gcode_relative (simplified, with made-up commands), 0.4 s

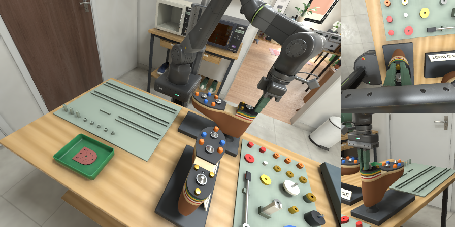R 418 446 225, 1 0 -100, 100 0 1, 9. Base. Camera 982 286 541, -72 -22 -66, -42 89 15

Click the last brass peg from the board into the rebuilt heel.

G91 G1 X0.1 Y-0.7 Z-2.7 A0.0 B0.0 C0.0 S0.4
